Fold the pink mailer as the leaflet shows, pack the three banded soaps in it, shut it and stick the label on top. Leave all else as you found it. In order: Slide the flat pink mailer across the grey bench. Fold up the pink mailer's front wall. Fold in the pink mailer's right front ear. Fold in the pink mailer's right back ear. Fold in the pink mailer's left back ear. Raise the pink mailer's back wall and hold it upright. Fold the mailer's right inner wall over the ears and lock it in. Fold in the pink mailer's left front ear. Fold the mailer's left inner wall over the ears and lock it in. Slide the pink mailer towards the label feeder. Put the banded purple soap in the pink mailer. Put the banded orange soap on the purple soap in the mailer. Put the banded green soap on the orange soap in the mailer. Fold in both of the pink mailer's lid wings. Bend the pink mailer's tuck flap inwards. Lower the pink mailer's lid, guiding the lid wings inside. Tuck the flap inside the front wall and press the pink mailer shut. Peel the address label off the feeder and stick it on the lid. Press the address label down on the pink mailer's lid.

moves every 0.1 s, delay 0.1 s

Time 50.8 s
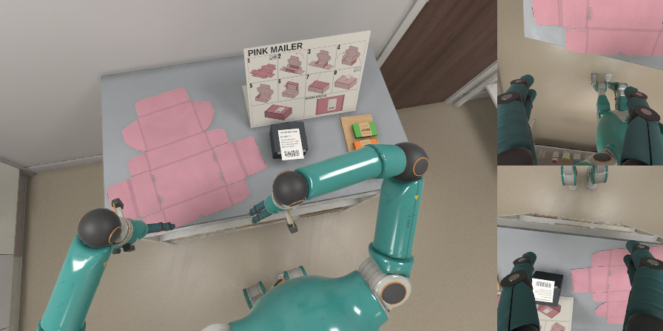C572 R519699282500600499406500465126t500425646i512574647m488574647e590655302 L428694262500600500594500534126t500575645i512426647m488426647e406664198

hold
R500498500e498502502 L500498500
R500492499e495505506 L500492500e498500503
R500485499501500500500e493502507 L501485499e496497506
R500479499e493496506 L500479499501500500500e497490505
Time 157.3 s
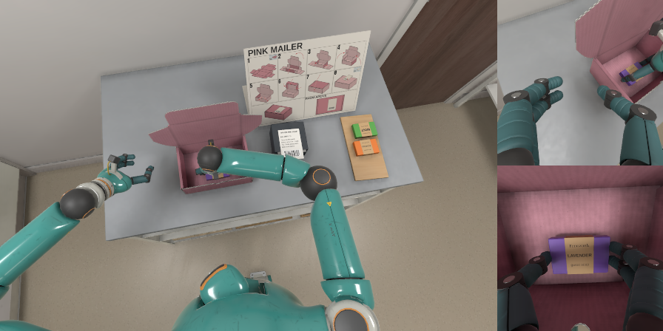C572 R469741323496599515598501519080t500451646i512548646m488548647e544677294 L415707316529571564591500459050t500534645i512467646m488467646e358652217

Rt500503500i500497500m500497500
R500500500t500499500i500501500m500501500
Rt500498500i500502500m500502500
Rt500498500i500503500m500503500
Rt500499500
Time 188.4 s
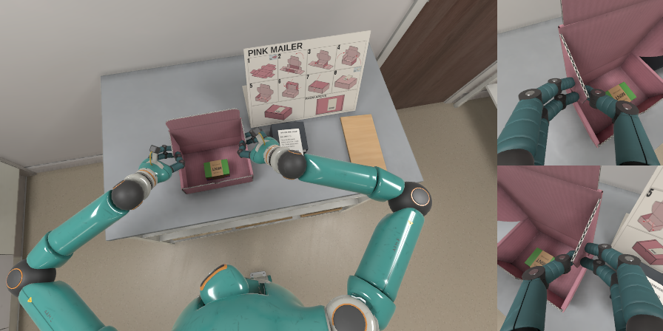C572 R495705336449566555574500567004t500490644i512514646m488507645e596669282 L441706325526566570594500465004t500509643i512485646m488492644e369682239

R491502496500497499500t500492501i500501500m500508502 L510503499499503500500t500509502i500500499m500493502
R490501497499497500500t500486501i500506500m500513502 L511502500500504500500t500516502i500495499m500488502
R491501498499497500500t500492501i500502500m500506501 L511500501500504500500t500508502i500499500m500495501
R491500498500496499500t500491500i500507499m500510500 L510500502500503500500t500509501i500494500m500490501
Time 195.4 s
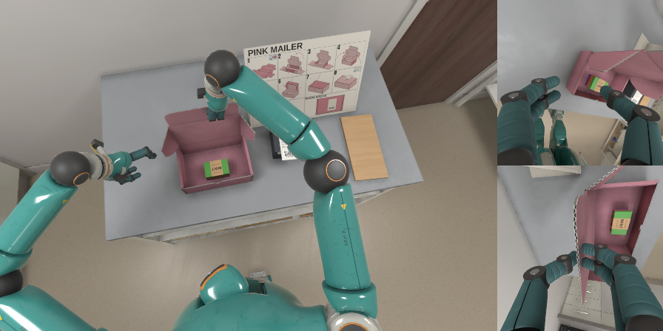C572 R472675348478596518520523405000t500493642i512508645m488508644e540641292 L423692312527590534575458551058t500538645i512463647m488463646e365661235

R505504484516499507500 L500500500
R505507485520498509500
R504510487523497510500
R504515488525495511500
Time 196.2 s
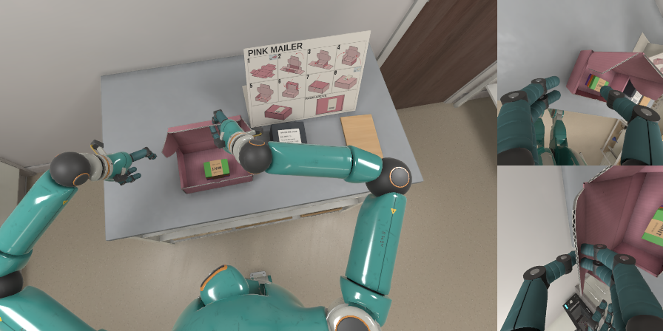C572 R475679337453559565512578438000t500492643i512507644m488506644e576652291 L423692312528590534575458551058t500538645i512463647m488463646e365661235

R501520494511497505500t500519489i500486494m500487494
R500515495506498502500t500513493i500490496m500491495
R500512496503499500500t500508496i500494498m500494497
R499511497t500503499i500498499m500497499
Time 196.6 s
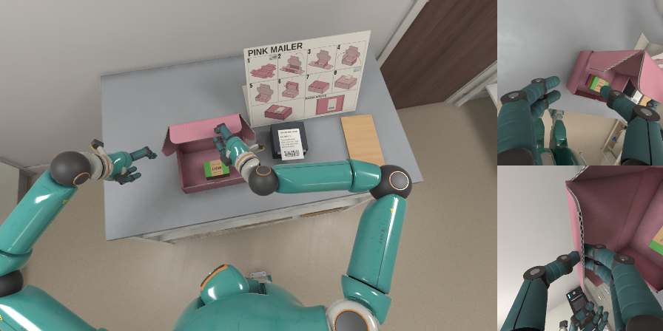C572 R475686334447544573509588454000t500493642i512506644m488508645e581661290 L423691312527590534575458551058t500538645i512463647m488463646e365661235

R499511497t500499500i500500499m500500499
R500511496t500498500i500502499m500501499
R500511496t500501500i500500499m500499499
R500511497t500499500i500501500m500500499e500503500
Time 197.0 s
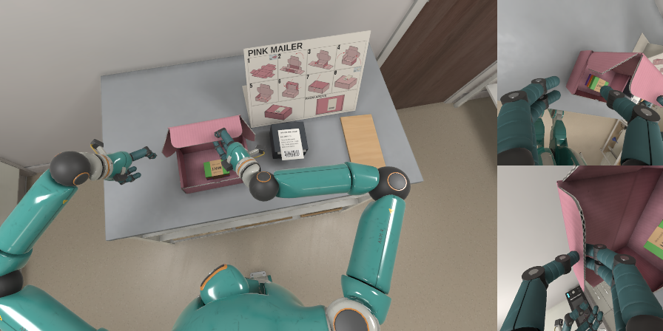C572 R476689332446543573509589455001t500491643i512507644m488510645e582664290 L423691312527590534575458551058t500538645i512463647m488463646e365661235

R500512497t500496500i500506501m500505500
R500512497499500500500t500488502i500512502m500512501
R500513497t500491502i500508502m500508501
R500512497t500485502i500512502m500511501
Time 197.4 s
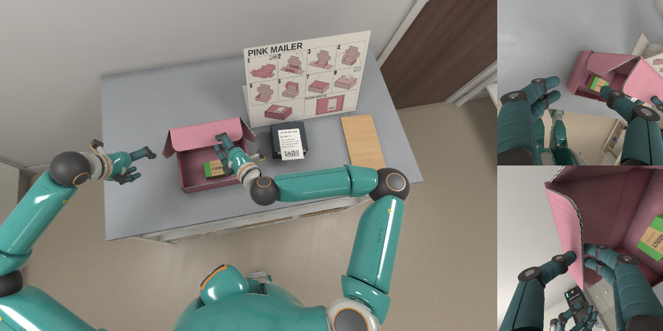C572 R476693330446543573509589455012t500484644i512512645m488514645e583666289 L423691312527590534575458551058t500538645i512463647m488463646e365661235

R499512497t500489501i500507501m500505501
R499511498t500488500i500509501m500507501
R499508499t500492499i500507500m500505500
R499502500498500499500t500496500i500505500m500504500 L500500503499500499500
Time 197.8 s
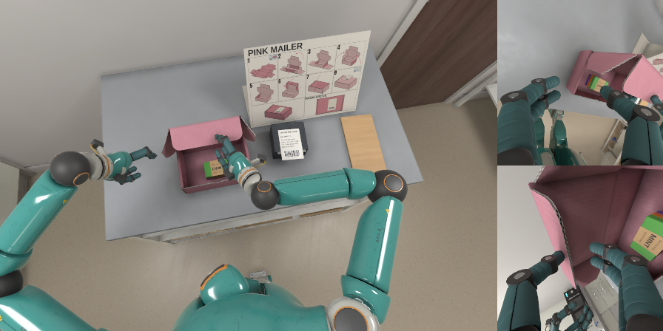C572 R476697328446543573509589454039t500467646i512523646m488523647e583669289 L423691312527590534575458551058t500538645i512463647m488463646e365661235

R500495500497499499500t500497500i500505500m500505500 L501499507498499499500
R502488500495498499500t500501500i500504500 L502499511497499498500
R504482499493498499500t500499500i500505500m500506500e507477497 L503498514497499498500
R511476496492498500500t500501500i500504500m500504500e514471493 L503497515497500498500
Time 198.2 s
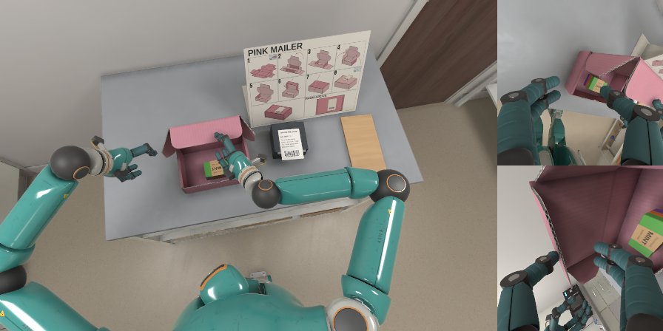C572 R477694327445546570510587451051t500461645i512529646m488529647e584666289 L423691315529590532574458553058t500538645i512463647m488463646e367661238

R518474493492497499500t500500499i500505500m500505500 L502498514497500498500
R524477495493493494500t500501500 L503499514496499497500
R527480499495487489500i500504500m500503500 L503497514496499497500
R528489505496482484500t500502500m500502500e522468479 L502498513497499498500
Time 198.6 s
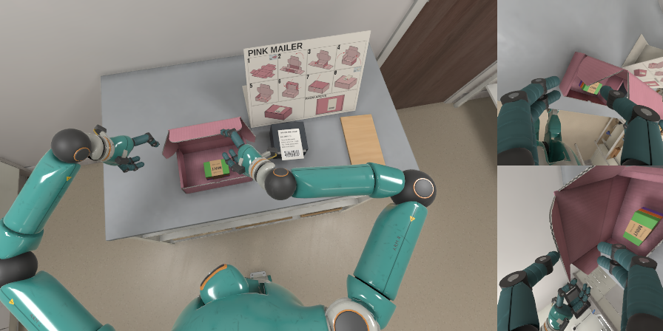C572 R484684325443555561517580443056t500461645i512534646m488534647e592653284 L425690321532591527572458556058t500538645i512463647m488463646e371661244

R528495509498479481500 L502499512497499498500
R527497511499477480500t500500501i500502500m500502500 L502499511497499498500
R526500512499475478500 L502498512498500498500
R526499513499474478500t500499500m500502500 L502498512497500498500
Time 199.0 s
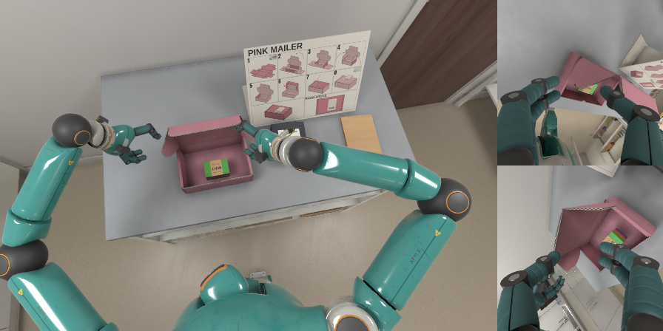C572 R496680327444572542553569451056t500463645i512536646m488535647e599643277 L426689326535591523570459559058t500538645i512463647m488463646e376661250

R523501518497475479500 L502499513497499498500
R518503524495477481500 L502498514497499498500
R506507531491485489500 L502499513497499498500
R495510536488495497500 L502499512497499498500
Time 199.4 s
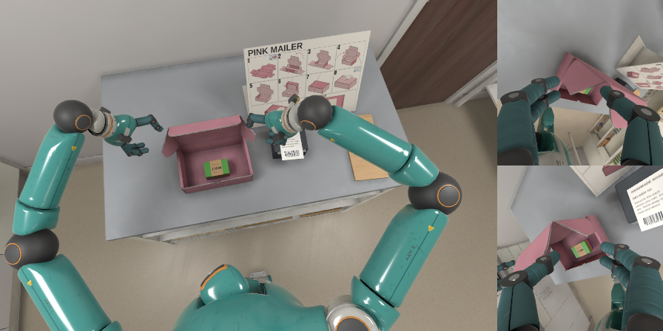C572 R507681335457588520585547474058t500462645i512537646m488537647e592642281 L427688332538591519568459561058t500538645i512463647m488463646e382660255

R490511537487500500500t500501500i500499500m500499500 L501499510497499499500
R490510534488502501500 L501498509498500499500
R492507526491502501500 L501499506499500499500
R496504514 L501500503
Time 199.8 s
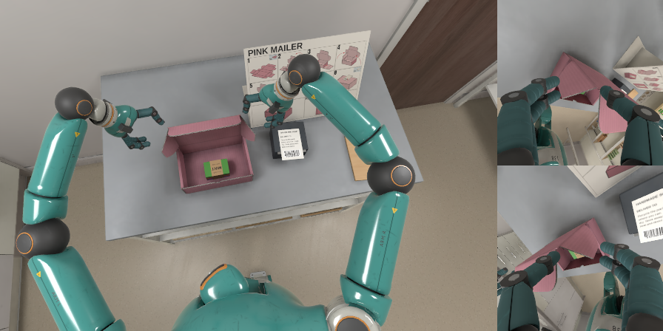C572 R503685350458591500587540470058t500462645i512537646m488537647e572647291 L428688337539591515567460563058t500538645i512463647m488463646e388658259

hold
hold
hold
hold
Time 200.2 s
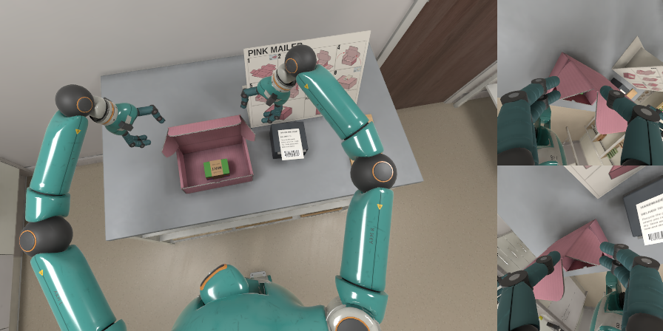C572 R502686353458591497586539468057t500462645i512536646m488536647e566648293 L428687337540591515566460563058t500538645i512463647m488463646e389658260

hold
L499500500
hold
hold
R496504500 L503505502t500499500i500501499m500501500
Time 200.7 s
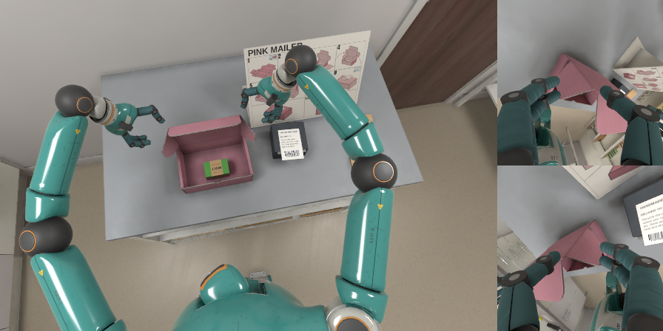C572 R502686353458591498586539468057t500462645i512536646m488536647e567648293 L428687337540591515566460564058t500538645i512463647m488463646e389658260

R492510499500499500500 L507510503500501500500
R488516498501498500500t500501500 L510516503501502501500t500496500i500503500m500503500
R486518497502498501500t500501500 L512519503502501501500t500498500i500502500m500502500
R487517495500501503500t500505500i500496500m500496500 L513519502501498498500t500495500i500504500m500504500
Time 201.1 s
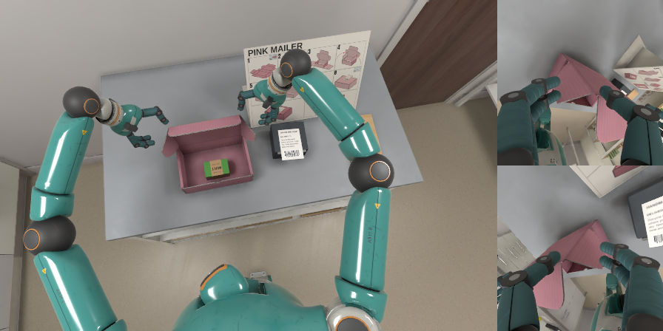C572 R499690353458591498587540469057t500462645i512536646m488536647e565649293 L430691338539591515567460562056t500537645i512464646m488464646e389660261

R489514493498506506500t500503500i500497500m500497500 L512515499500494494500t500498500i500502500m500502500
R493510490495514511500t500508499i500494499m500494499 L511510494499487487500t500494500i500504500m500504500
R496505487492519516500t500502500i500498500m500498500 L509505490500481482500t500499500i500501500m500502500
R498504486494518518500t500505500i500497500m500496500 L507504489503481482500t500496500i500503500m500503500
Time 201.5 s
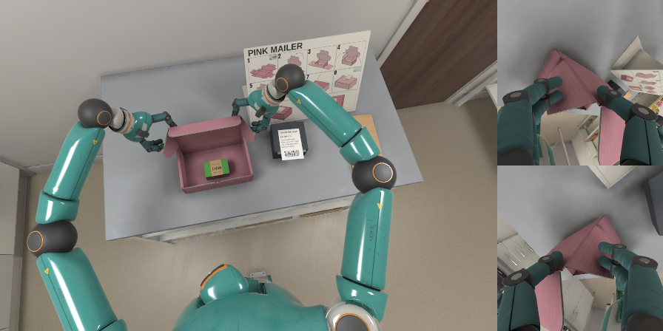C572 R494696350449586500579546459050t500466645i512533646m488534646e571654293 L436698338547586520556454569049t500533645i512467646m488467646e386667258

R498505485499515517500t500498501i500500501m500499501 L506504488506485484500t500501500i500500501m500501500
R500507484505507514500 L505506486510493489500
R502508483509499511500 L504508485513500494500t500502500i500499500
R503509484511495510500 L503510485514504496500
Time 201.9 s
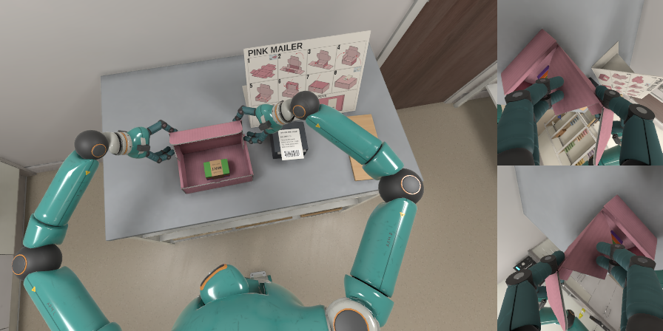C572 R493698344431571511555562444047t500468646i512532647m488532647e589660286 L439700333559571538529438573046t500532645i512468647m488468646e373676246

R503510485512494509500 L503511486515505497500
R502512485513493509500e520515487 L503512486516506497500
R502513485513492509500t500501499m500500499 L502512486516507497500
R503513487512491509500 L502513488515508498500
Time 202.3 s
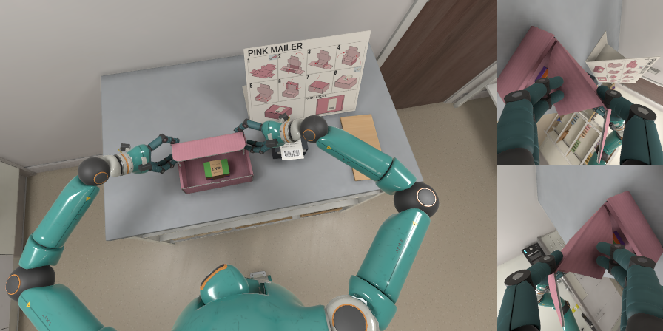C572 R495701338422560517550577459049t500466646i512532647m488532647e599667280 L440703327565560547529423557048t500533645i512468647m488468646e367685234

R502513488512490509500 L502513489515509498500
R502515489513490508500 L502514489515510498500
R502515490512490507500t500502500 L502515490514511499500
R501512492510491506500t500501500i500499500 L502512493512509500500m500500501
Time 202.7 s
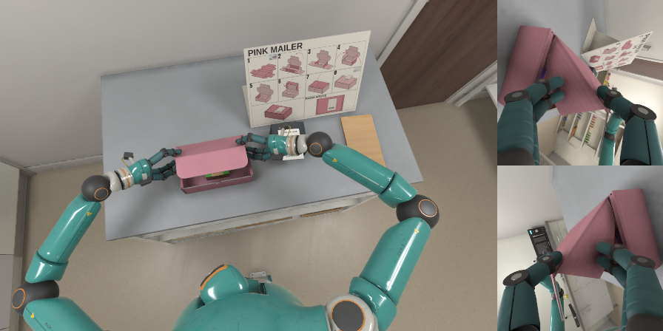C572 R496707332412544516542589485050t500465645i512532647m488532646e605678274 L442709321574544550532410531048t500534645i512468647m488468646e366695226

R501509495507493504500t500504499i500496499m500497500 L501509495509507500500
R500505497504496502500t500507499i500494499m500495500 L501505498t500499501
hold
Rt500508499i500495499m500494499 L500500500
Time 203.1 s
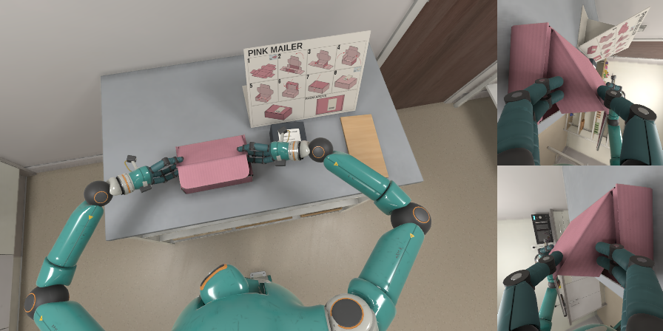C572 R496711330408537512537593500047t500467645i512529646m488532646e605687272 L442713318580537548534407515049t500534645i512468647m488468647e368703223

Rt500505500i500497500 Lt500499500
Ri500499500m500497500 Lm500500499
Rt500502500i500501501
Rm500499501 L501499500t500500499m500501499
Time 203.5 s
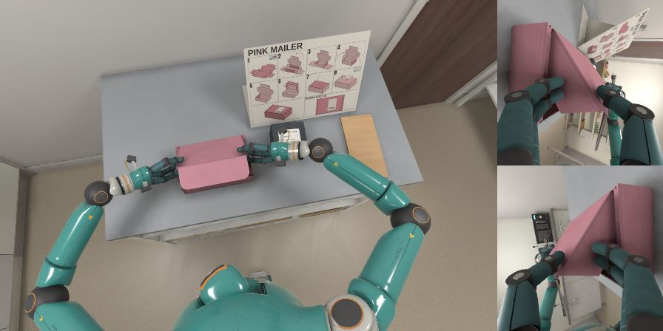C572 R496711330408537512537593500041t500469645i512525646m488529646e605687272 L442713318580537548534407515048t500533646i512468647m488467647e368703223

Rt500501499i500502500m500500501
Rt500501500m500501500
Lm500502500
Rt500501500i500501500
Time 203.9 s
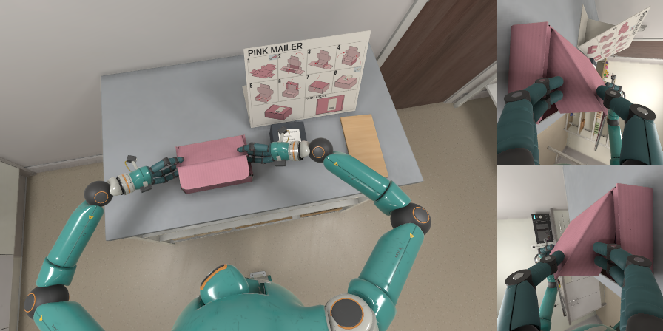C572 R496711330408537512537593500043t500468645i512526646m488529647e605687272 L442713318580538548535407515049t500533645i512468647m488467647e368702223

R500500500 Lm500503500
hold
hold
R504498502t500501500
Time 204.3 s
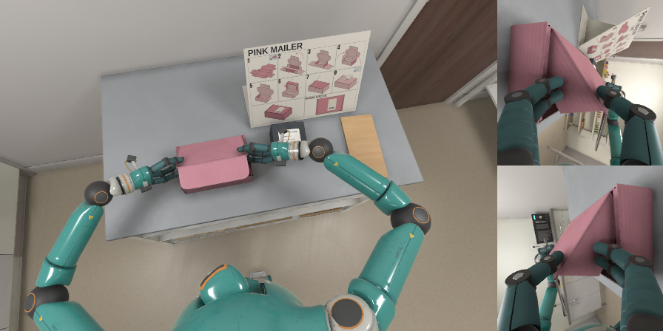C572 R496711330408537512537593500044t500467646i512527646m488529646e605687272 L442713318580538548535407515048t500533645i512468647m488467647e368702223

R508496503t500501500
R512492504497502498500t500499500i500501500m500501500 L501500500
R512487504492505495500
R507483501485511490500t500494500i500507500m500505500
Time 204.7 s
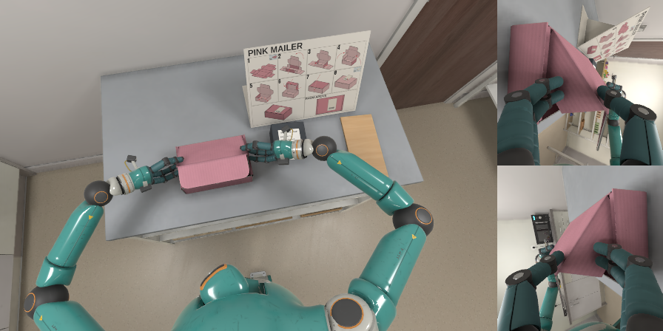C572 R499710330408538512538593499044t500468646i512527646m488530646e606685271 L442713318580537548534407515048t500534645i512468647m488468647e368702223

R503481497477517485500t500498500i500506500m500503500
R500479496473520483500t500494500i500510500m500508500
R498479496472521482500t500499500i500504500m500502500 Lt500499501
R497479496470522480500t500494500i500507500m500507500
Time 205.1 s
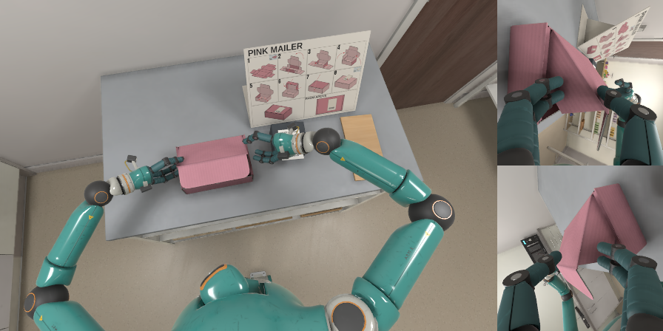C572 R501701330421559515550577460053t500464646i512533646m488534646e606665274 L442713318580537548534407515048t500534645i512468647m488469647e368702223

R497478496469523480500t500499500i500502500m500502500
R490482495471522481500t500494500i500507500m500507500 Lt500498500
R482489494473519482500t500499500i500502500m500502500
R474495495476516484500t500493500i500507500m500507500 Lm500500499
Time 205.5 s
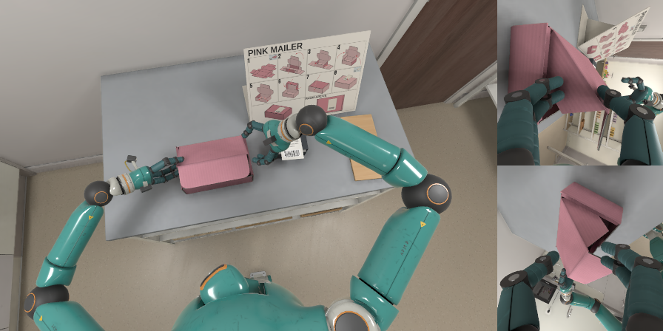C572 R499693327445583503546534418062t500460646i512539646m488539646e593650283 L442713318580537548534407515049t500534646i512468647m488469647e368702223

R469499495478515486500t500498500i500502500m500501500 Lm500499500
R468501494479515486500t500493500i500507500m500507500 Lt500497499
R468502494479514486500t500498500i500502500m500501500
R466502494481513488500t500494500i500506500m500506500
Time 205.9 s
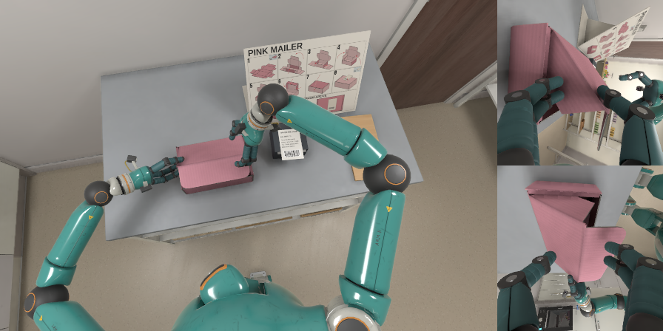C572 R487693324463591481528492404071t500455646i512543646m488543646e569646292 L442713318580537548534407515048t500534646i512468647m488469646e368702223

R464503493484512490500t500499500i500501500m500501500 Lt500499499i500499500m500499500
R460505490491508493500m500501500 L494498500
R455507488t500502500i500498500m500498500 L486495500t500500499i500498500m500497500
R461507488503501500500t500504500i500497500m500497500e473498496 L477491499t500502499i500497500m500496500
